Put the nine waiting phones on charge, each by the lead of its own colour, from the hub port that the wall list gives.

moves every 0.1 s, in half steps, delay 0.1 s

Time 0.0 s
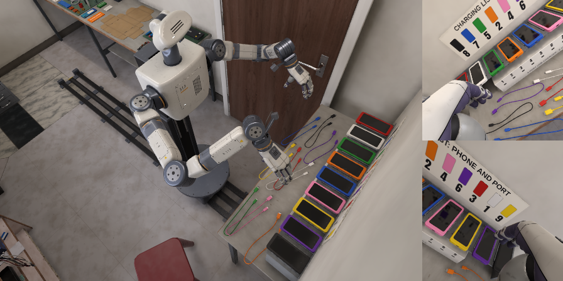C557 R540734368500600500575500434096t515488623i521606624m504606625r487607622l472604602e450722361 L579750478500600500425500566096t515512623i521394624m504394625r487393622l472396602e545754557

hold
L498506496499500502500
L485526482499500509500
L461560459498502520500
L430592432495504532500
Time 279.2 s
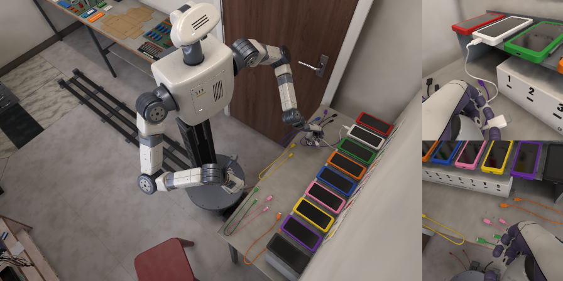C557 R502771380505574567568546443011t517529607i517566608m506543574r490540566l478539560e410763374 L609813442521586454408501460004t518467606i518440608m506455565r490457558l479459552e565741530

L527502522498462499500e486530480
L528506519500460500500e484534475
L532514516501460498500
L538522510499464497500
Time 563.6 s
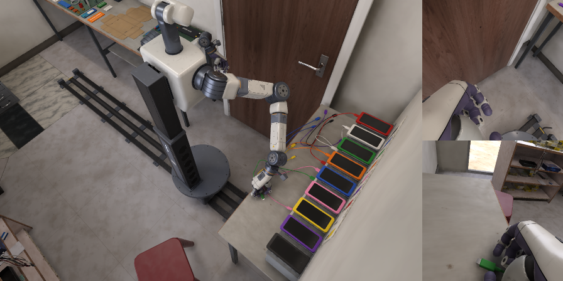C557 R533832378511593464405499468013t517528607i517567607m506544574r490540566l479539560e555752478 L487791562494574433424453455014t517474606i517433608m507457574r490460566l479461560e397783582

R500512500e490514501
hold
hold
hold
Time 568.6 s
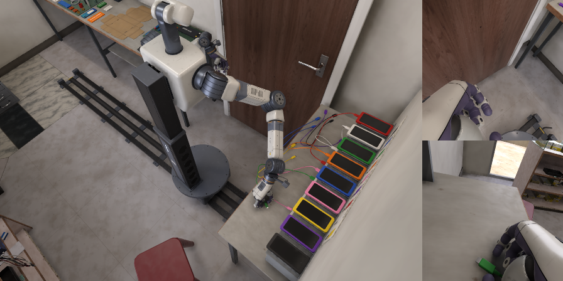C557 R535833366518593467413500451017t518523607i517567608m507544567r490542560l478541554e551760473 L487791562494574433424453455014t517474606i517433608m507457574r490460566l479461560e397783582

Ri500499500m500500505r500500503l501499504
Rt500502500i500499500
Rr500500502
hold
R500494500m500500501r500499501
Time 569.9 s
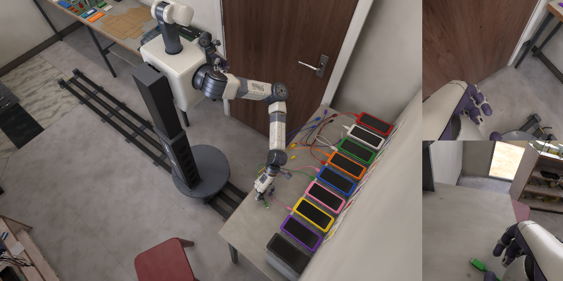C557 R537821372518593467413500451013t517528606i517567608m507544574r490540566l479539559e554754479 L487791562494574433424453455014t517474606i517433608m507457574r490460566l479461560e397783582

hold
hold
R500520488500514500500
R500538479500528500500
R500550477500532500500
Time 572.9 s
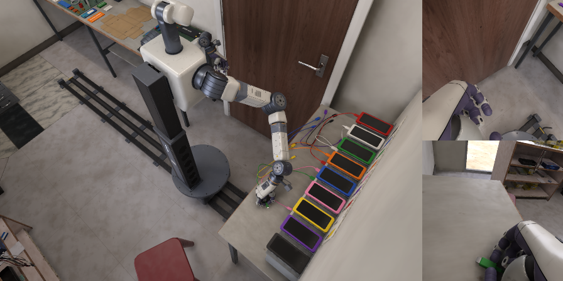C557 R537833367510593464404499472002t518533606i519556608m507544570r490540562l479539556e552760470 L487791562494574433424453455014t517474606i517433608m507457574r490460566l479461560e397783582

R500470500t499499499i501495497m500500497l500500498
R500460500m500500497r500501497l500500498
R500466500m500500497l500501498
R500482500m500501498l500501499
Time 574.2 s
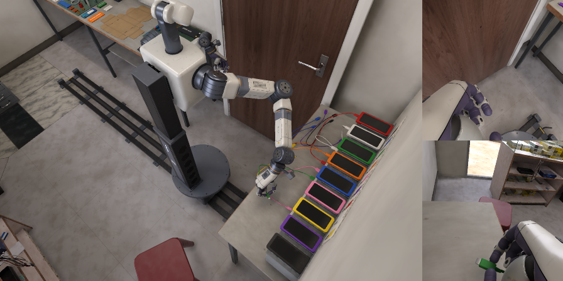C557 R536806370510593464405499469004t518531606i519555608m507545564r490542558l478541552e559746477 L487791562494574433424453455014t517474606i517433608m507457574r490460566l479461560e397783582

R515398534497492505500t500504498i502494496r500501498
R525406544497492505500t500505497i502493495
R541420558497490505500i501492495l500501499
R554434566497488505500m500500499
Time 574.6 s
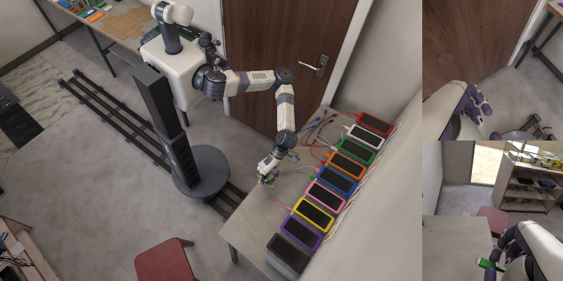C557 R539785377510592463407496465002t518533606i520555608m507545563r490543556l478541551e560735488 L487791562494574433424453455014t517474606i517433608m507457574r490460566l479461560e397783582

R565450572496486507500
R570460575496486507500t499503497e461484577
R574466577496484507500
R575468578497484505500t499502498i502493496
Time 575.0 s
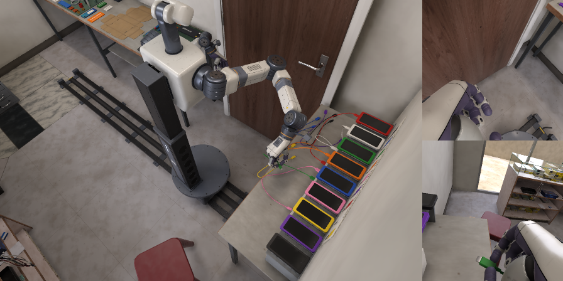C557 R551773392509592461411491456002t519533606i518556608m507545563r490543556l478542551e553731504 L487791562494574433424453455014t517474606i517433608m507457574r490460566l479461560e397783582

R575474578497484505500t499503497i502492495
R575478575497486505500i502491495e465488545
R578488577498484503500
R578498577500484500500t499500498i500493496
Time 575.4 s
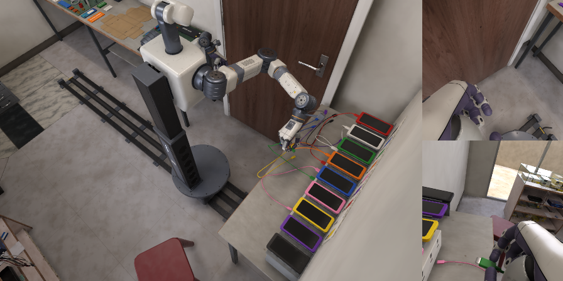C557 R566767408510591460416486447002t518533606i520556608m507545563r490543556l478542551e544730515 L487791562494574433424453455014t517474606i517433608m507457574r490460566l479461560e397783582

R579510575501482498500i500494497e474500525
R577516574501482498500t499499499i500495497m500500501l501499501e480496519
R577524572504484498500r500500501e486500513
R577530572505484496500m500500502e488504509
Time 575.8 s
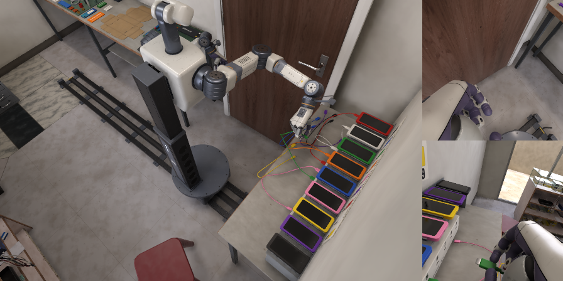C557 R583768424515591461423486437003t517532606i519555608m507545563r490543556l478542551e539729521 L487791562494574433424453455014t517474606i517433608m507457574r490460566l479461560e397783582

R578536570505482496500t500501499i501496498r500500501e494508503
R577538567503482495500i501497498l500500501e498508499
R574548561506484494500i501496498e504512493
R571558550506486494500t500502499e512518484
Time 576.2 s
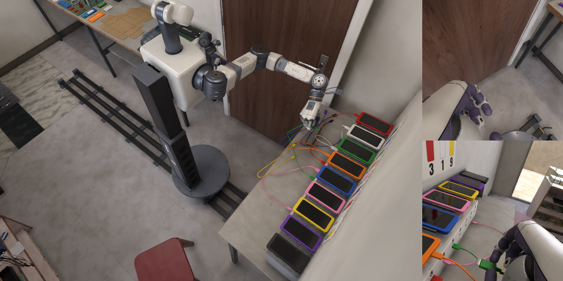C557 R599775439522591466431489428004t517531606i519555608m507545564r490543557l478541552e537731522 L487791562494574433424453455014t517474606i517433608m507457574r490460566l479461560e397783582

R562576520507492492500t500503499i500495497m500500499r500500499l500500499e522526469
R553586491507496492500t500504498i501494496
R545580473i501493496
R539560469t501504497i502492495m500500499
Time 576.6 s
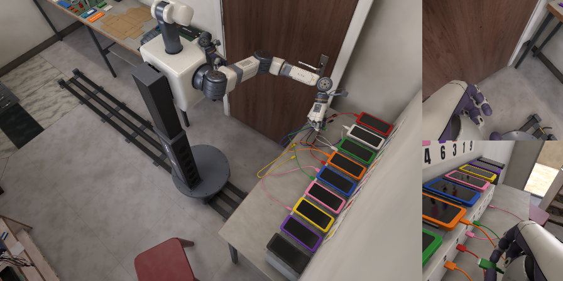C557 R612790445528592471436495424003t517532606i519555608m507545564r490543557l478541552e542736516 L487791562494574433424453455014t517474606i517433608m507457574r490460566l479461560e397783582

R522532478503500499500t500504497r500501499
hold
Rt499501498i500494496
Rt500499499i500496497
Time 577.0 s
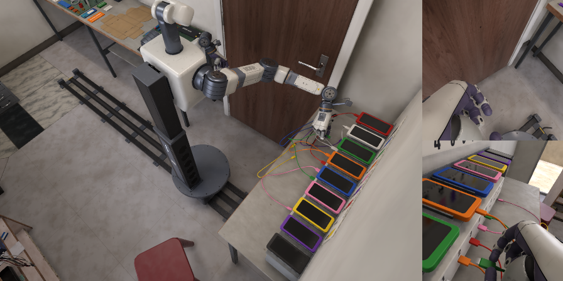C557 R618798441528592472436497424002t518533606i520556609m507545563r490543556l478541551e546740508 L487791562494574433424453455014t517474606i517433608m507457574r490460566l479461560e397783582

Ri500495497m500500501r500499501
Rl501500501
Rm500500502
hold
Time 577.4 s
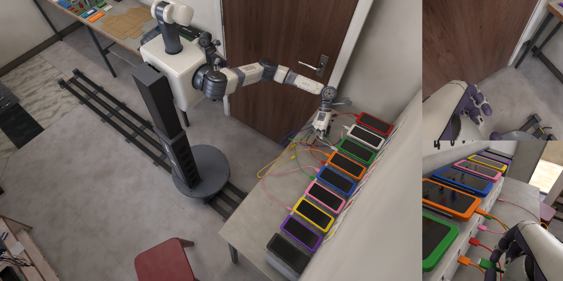C557 R618798441529592472436497423004t518531606i519555608m507545564r490542557l478541551e546740509 L487791562494574433424453455014t517474606i517433608m507457574r490460566l479461560e397783582

hold
R515498490501500503500
R535496472504500505500
R541496464504500505500
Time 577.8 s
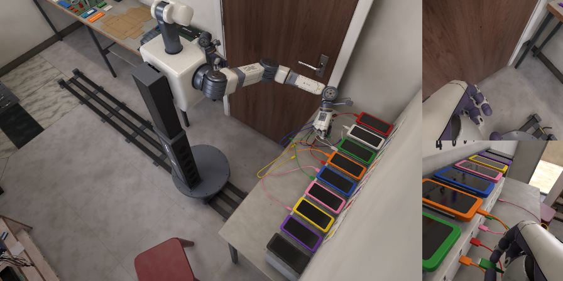C557 R620797440527592473436496423004t518531606i519555608m507545565r490542557l478541552e547740507 L487791562494574433424453455014t517474606i517433608m507457574r490460566l479461560e397783582

R536498470504500505500e537486452
R521498484
hold
R500498500
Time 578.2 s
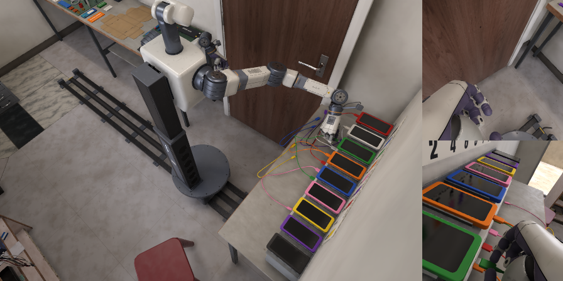C557 R626797435525594475436497423004t518531606i519555608m507545565r490542557l478541552e554738498 L487791562494574433424453455014t517474606i517433608m507457574r490460566l479461560e397783582

R500500500
hold
R499504497502500501500
R499504497504502505500
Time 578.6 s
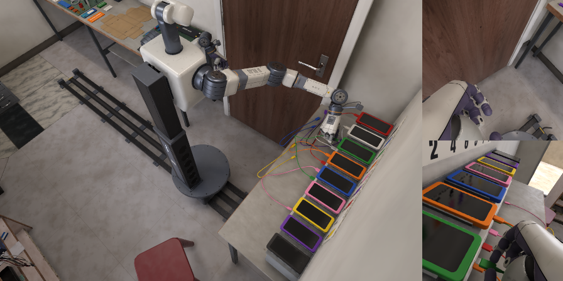C557 R626797435525594475436497423004t518531606i519555608m507545565r490542557l478541552e554738498 L487791562494574433424453455014t517474606i517433608m507457574r490460566l479461560e397783582

R499502497504502505500
hold
hold
R500500500498498499500
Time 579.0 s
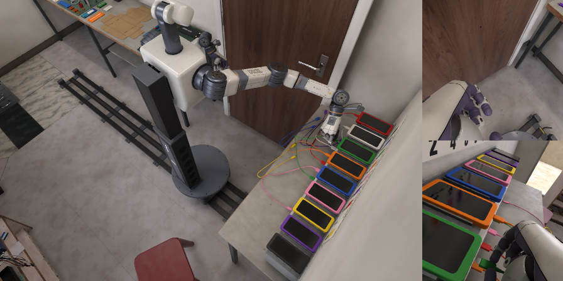C557 R626798434523595477435497424004t518531606i519555608m507545565r490542557l478541552e556737496 L487791562494574433424453455014t517474606i517433608m507457574r490460566l479461560e397783582

hold
R503502499
R505500496
R506500494
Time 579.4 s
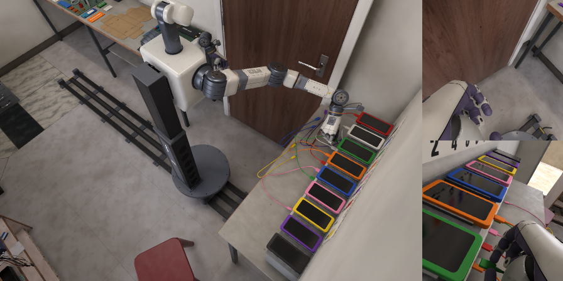C557 R626798434523594476436497423004t518531606i519555608m507545565r490542557l478541552e555738496 L487791562494574433424453455014t517474606i517433608m507457574r490460566l479461560e397783582

R506500494
hold
Rr500500501
Rt500502499m500500499
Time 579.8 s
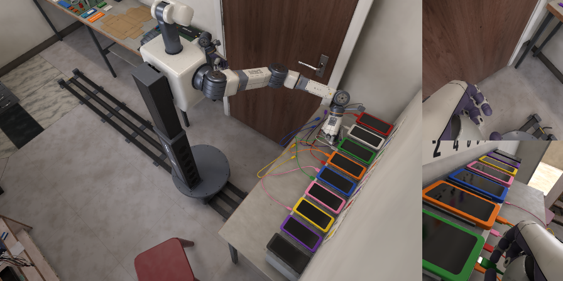C557 R627798433523594476436496423004t518531606i519555608m507545565r490542557l478541552e556738495 L487791562494574433424453455014t517474606i517433608m507457574r490460566l479461560e397783582

Rt500501499
Rt500502499r500500499
Rt500503498i501495497l500500499
Rt500502499m500500499r500501498
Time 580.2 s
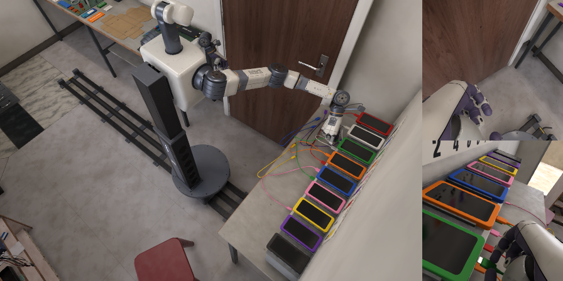C557 R627798433523594476436496423003t517532606i519555608m507545564r490542557l478541552e556738495 L487791562494574433424453455014t517474606i517433608m507457574r490460566l479461560e397783582

Rt500502498
Rt500503498i501493497
Rt500501499i501496498l500501500
hold
Rt500502498i501494497
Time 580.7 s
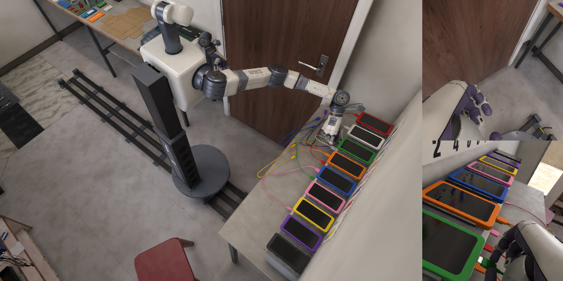C557 R627798433523594476436496423003t517532606i519555608m507545563r490543556l478541551e556738495 L487791562494574433424453455014t517474606i517433608m507457574r490460566l479461560e397783582

Ri501494496
Rt500503498
Rt500500499i501496498
Rr500500501l501499501
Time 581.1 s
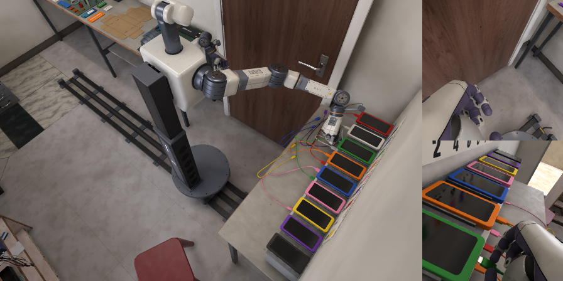C557 R627798433523594476436497423003t517532606i519555608m507545563r490543556l478542551e556738495 L487791562494574433424453455014t517474606i517433608m507457574r490460566l479461560e397783582

Rm499500501r500499501
R496500502t500501499
R493500508
R493502508
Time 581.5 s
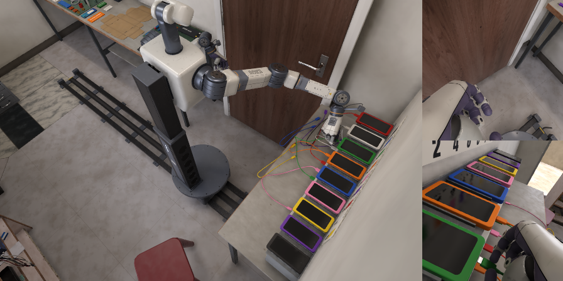C557 R626798433523594476436497423004t517531606i519554608m506545564r490542557l478541552e556738495 L487791562494574433424453455014t517474606i517433608m507457574r490460566l479461560e397783582

hold
Rm500500501r500500501
R500500500
hold
hold
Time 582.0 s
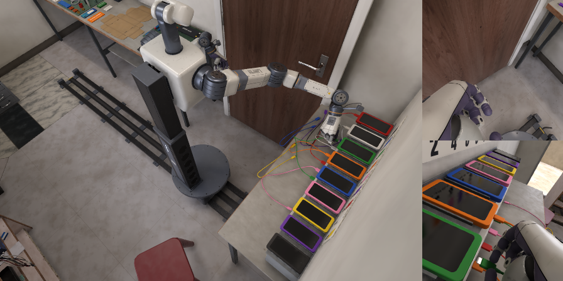C557 R626798434523594476436497423003t517531606i519555608m506545565r490542558l478541552e555738496 L487791562494574433424453455014t517474606i517433608m507457574r490460566l479461560e397783582

R501498498507502508500
R501498498515506518500
R502498497519508523500
R502500497519506523500
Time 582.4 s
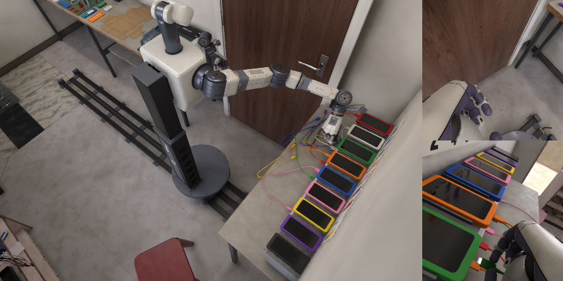C557 R625798434515597482434496425003t517531606i519555608m506545565r490542558l478541552e558736493 L487791562494574433424453455014t517474606i517433608m507457574r490460566l479461560e397783582

R502500497513504514500
hold
hold
R499498502
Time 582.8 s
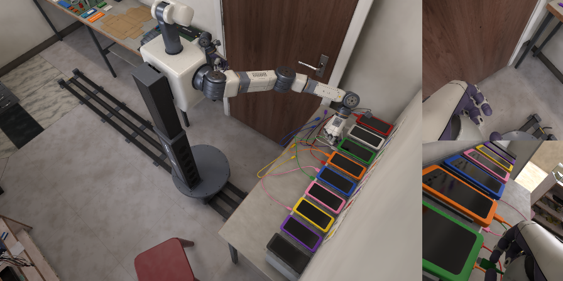C557 R625798434506599489433496426003t517531606i519555608m506545565r490542558l478541552e562734483 L487791562494574433424453455014t517474606i517433608m507457574r490460566l479461560e397783582

hold
hold
hold
hold
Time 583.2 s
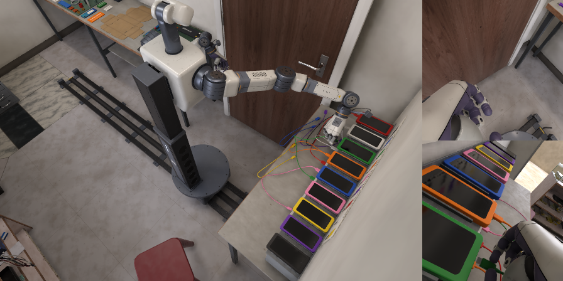C557 R625797434506599489433496426003t517531606i519555608m506545565r490542558l478541552e562733484 L487791562494574433424453455014t517474606i517433608m507457574r490460566l479461560e397783582

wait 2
R500500500500498500500
R500502500497496501500
R501502498497496501500
R505500496
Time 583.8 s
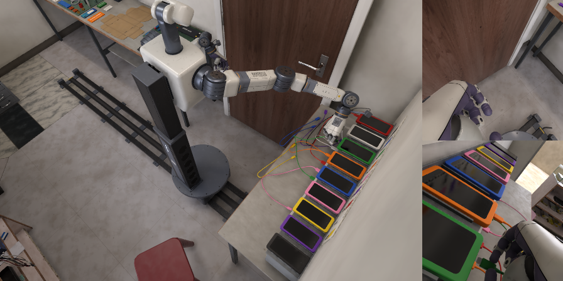C557 R625798434506599488434495425003t517531606i519555608m506545565r490542558l478541552e562734484 L487791562494574433424453455014t517474606i517433608m507457574r490460566l479461560e397783582

R506500494
R506500494
hold
Rt501502499
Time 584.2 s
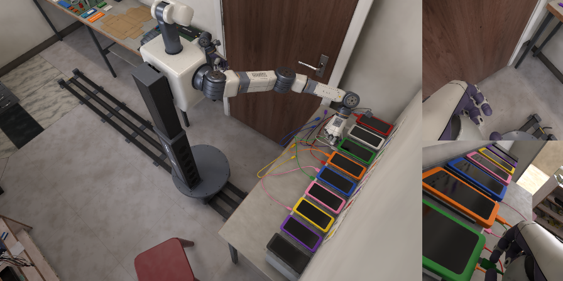C557 R626798433506599488434495425003t517531606i519555608m506545565r490542558l478541552e562734483 L487791562494574433424453455014t517474606i517433608m507457574r490460566l479461560e397783582

Ri501495497m500500499r499500499
Rt502503498r499501498l500500499
Rt502506496i502491494r500500499
R504500498500502500500t503516491i504483487m500500501r500500501l500500501
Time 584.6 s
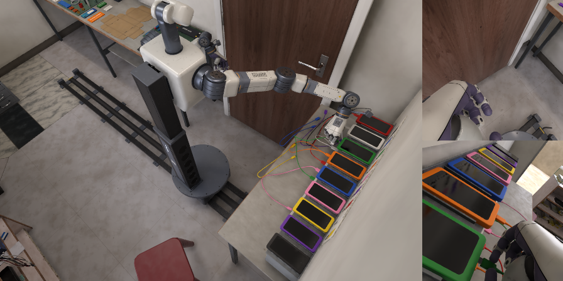C557 R626798433506599488434495425002t518533606i520555609m506545564r490543557l478541551e562734483 L487791562494574433424453455014t517474606i517433608m507457574r490460566l479461560e397783582

R505500496500504500500t504524484i505475478r500500501
R507500495500508500500t504526481i504473474m501500500r500501500l501500500
R507500495500508500500t505529478i507470472m500500499r500500499
Rm500500498r500500498l500501499
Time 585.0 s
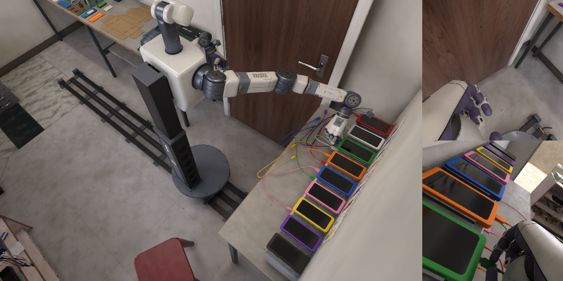C557 R627797434506599487432495427001t516534606i519556609m507545565r490543558l478541552e563734480 L487791562494574433424453455014t517474606i517433608m507457574r490460566l479461560e397783582

R506502494500502500500t506527479i508469471
Ri508468469
hold
hold
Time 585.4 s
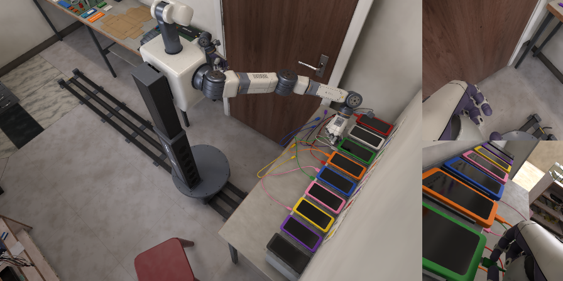C557 R627797434506599487431495428000t515536606i518558610m506545563r490543556l478542551e564733478 L487791562494574433424453455014t517474606i517433608m507457574r490460566l479461560e397783582

R505502496502504508500
R505500496502506513500
R504500493501506510500
R501500494
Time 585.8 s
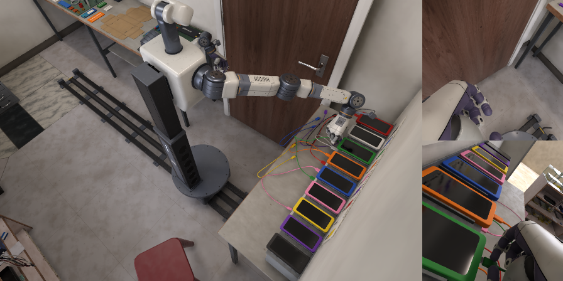C557 R627797434500599488429491430000t516536605i518558610m506545563r490543556l478542551e565733469 L487791562494574433424453455014t517474606i517433608m507457574r490460566l479461560e397783582

R501500494t507525481
hold
hold
R497502498
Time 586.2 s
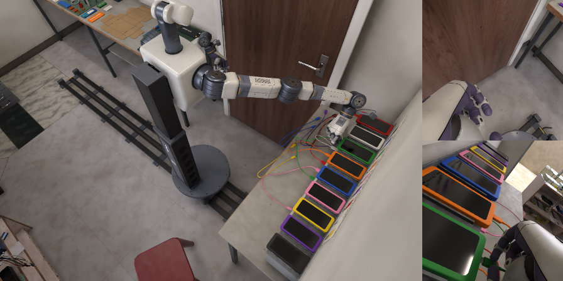C557 R627797434499599487429491430000t516536605i518558610m506545563r490543556l478542551e566732464 L487791562494574433424453455014t517474606i517433608m507457574r490460566l479461560e397783582

R494502503t507522485i508470474m500501499r500501499l500500499
R489502507t506518488i506473478
R490502510t505514491i505476482
R490500510t504511494i504480487m500500499r500501499l500501499
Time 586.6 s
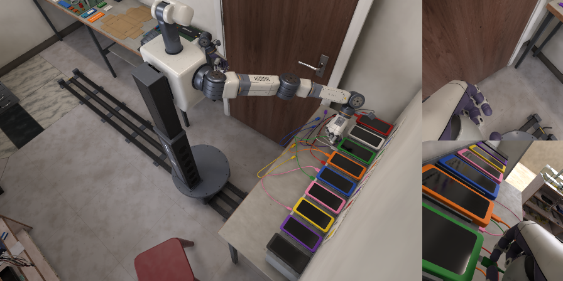C557 R626797434499599488429491431001t518535607i519557610m506546562r490543555l478542550e565733471 L487791562494574433424453455014t517474606i517433608m507457574r490460566l479461560e397783582

R489498507t502508495i503485491m500501497r499501498l500501498
Rt502504497i502490494
Rt501503497i502492495m500500499r500500499l501500500
Rm500499502r500500501l501499501
